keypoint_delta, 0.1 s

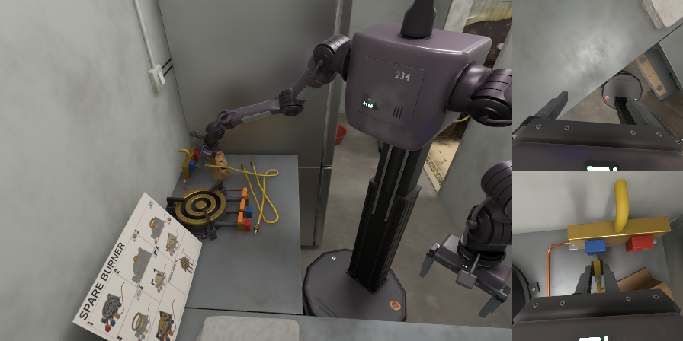R -307 859 1138, -44 90 5, 9 -1 100, 20. L 385 617 338, 0 100 0, -65 0 76, 110. Base. Camera 915, -3 62 78, 100 5 0

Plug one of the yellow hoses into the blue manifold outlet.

R487498501501501519498501479 L501500500500500500500500500 B500500500
